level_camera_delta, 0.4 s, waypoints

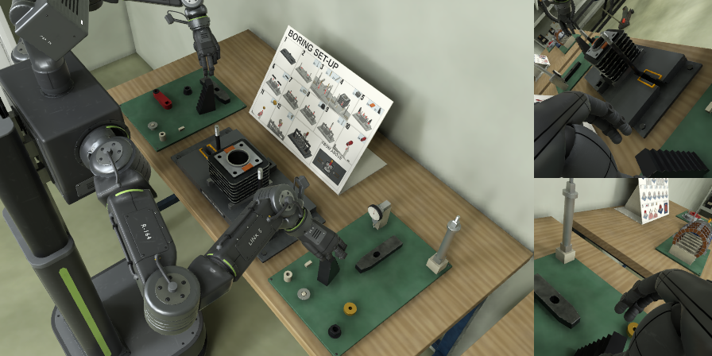R 142 1018 674, 22 93 30, 80 0 -61, 42, tips 12 12 104, 20 67 105, 5 66 105, -8 34 55, -18 33 50. L -182 1006 1292, 0 100 0, -41 0 91, 42, tips 12 -12 105, 20 -66 105, 5 -67 105, -8 -34 56, -18 -33 50. Base. Camera 1162, 0 76 65, 100 0 0

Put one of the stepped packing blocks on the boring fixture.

R501511499500502500501t500500500i500500500m500500500r500499500l500500500 L503553493500501499501t500500500i500501500m500500500l501500499 B500500500
